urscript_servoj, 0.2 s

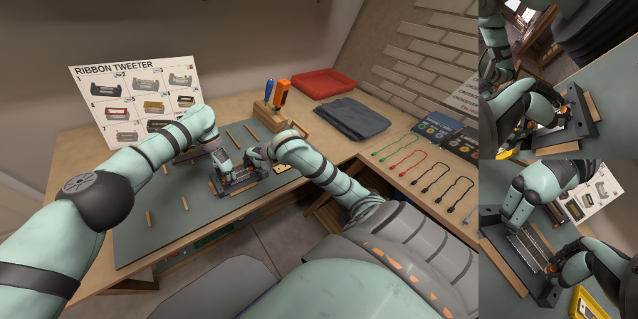R joints 8 50 0 138 73 -105 63, 391 -286 58, 0 0 -100, 99 14 0, 21, tips 13 22 104, 18 56 106, 3 56 105. L joints 95 -10 -72 32 154 -112 -67, 396 -178 58, 0 0 -100, 95 31 0, 22, tips 12 -22 104, 17 -57 106, 3 -56 106. Torso joints 235. Base. Camera 131 -45 515, 52 -37 -77, -51 -86 7
servoj([0.1311, 0.8679, -0.0085, 2.4171, 1.2705, -1.8333, 1.1042]) # right
rq_move(187) # right
set_thumb([0.013, 0.022, 0.104]) # right
set_index([0.018, 0.056, 0.106]) # right
set_middle([0.003, 0.056, 0.105]) # right
servoj([1.6542, -0.1670, -1.2617, 0.5631, 2.6844, -1.9533, -1.1777]) # left
rq_move(187) # left
set_thumb([0.012, -0.022, 0.104]) # left
set_index([0.017, -0.057, 0.106]) # left
set_middle([0.003, -0.056, 0.106]) # left
set_torso([0.235])
set_base([0.000, 0.000, 0.0000])

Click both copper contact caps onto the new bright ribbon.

servoj([0.1251, 0.8586, -0.0180, 2.4082, 1.2494, -1.8218, 1.0894]) # right
rq_move(186) # right
set_thumb([0.013, 0.021, 0.104]) # right
servoj([1.6477, -0.1785, -1.2632, 0.5433, 2.6732, -1.9497, -1.1917]) # left
rq_move(188) # left
set_thumb([0.012, -0.023, 0.104]) # left
set_middle([0.003, -0.056, 0.105]) # left
set_base([0.000, 0.000, -0.0002])
